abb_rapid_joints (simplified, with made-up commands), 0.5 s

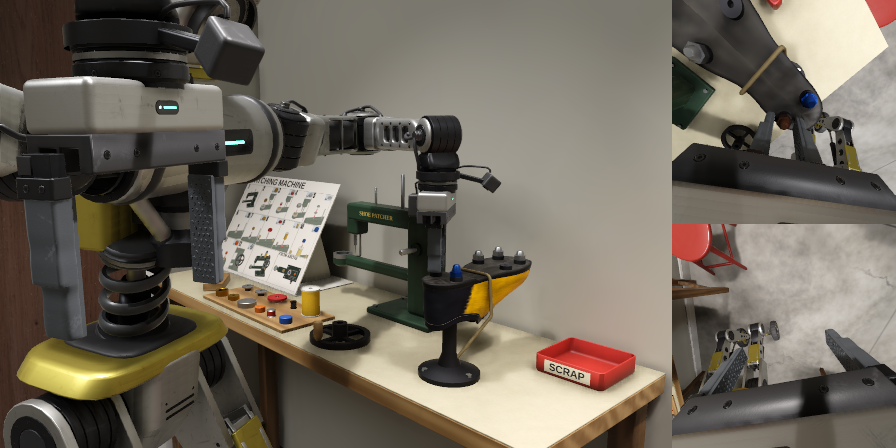R joints 6 106 15 123 -65 97 -144, 302 -354 327, 0 0 -100, 0 -100 0, 110. L joints 71 90 -70 135 -90 90 -127, 287 326 192, 0 0 -100, 13 -99 0, 27. Torso joints 386. Base. Camera 561 -628 426, -42 89 -17, 90 43 -1
T_ROB_R: MoveAbsJ [5.7,106.5,14.5,123.0,-65.0,97.3,-144.1], v10, fine, tool0;
T_ROB_R: g_MoveTo 110.0;
T_ROB_L: MoveAbsJ [70.7,89.5,-70.4,135.4,-89.7,90.2,-126.8], v10, fine, tool0;
T_ROB_L: g_MoveTo 26.9;
Set_torso [386.0];
Set_base [0.0,0.0,0.0];

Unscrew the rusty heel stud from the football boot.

T_ROB_L: MoveAbsJ [70.5,89.5,-70.2,135.4,-89.7,90.2,-132.1], v10, fine, tool0;
T_ROB_L: g_MoveTo 0.0;
Set_base [-0.2,0.0,0.0];
